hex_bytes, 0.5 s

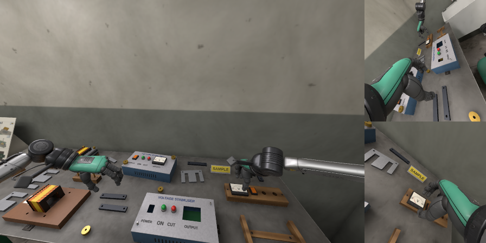R 247 430 380, 0 100 0, 12 0 99, 46, tips 15 16 125, 24 77 125, 6 78 125, -10 40 66, -21 39 59. L -279 382 327, 23 97 7, -95 24 -21, 66, tips 15 -6 125, 24 -87 125, 6 -87 125, -10 -40 66, -21 -39 59. Base. Camera 542, 0 38 93, 100 1 0

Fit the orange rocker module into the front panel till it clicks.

5178FB9AD8008008008438008008008008008008008008008008008008008008008008008008008008004EC800800800800800800800800800800800800800800800800800800
